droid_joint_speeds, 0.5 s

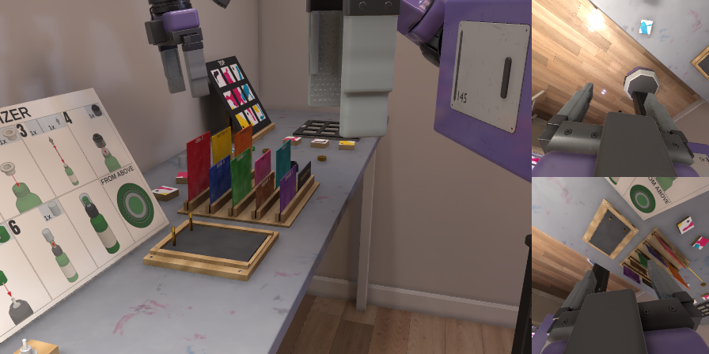R joints 126 11 46 58 -1 -111 42, 587 -126 1143, -14 2 -99, 40 -91 -7, 94. L joints 159 -15 -39 96 53 -92 -13, 457 392 1205, 0 0 -100, 0 -100 0, 94. Torso joints 791. Base. Camera 553 752 1273, -11 -94 -32, -99 11 -1

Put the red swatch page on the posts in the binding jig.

[-0.34, 0.83, 0.71, 0.43, -0.84, -0.16, -0.80, 0.00, 0.00, 0.00, 0.00, 0.00, 0.00, 0.00, 0.00, 0.00, -0.001, 0.000, 0.000, 0.000]
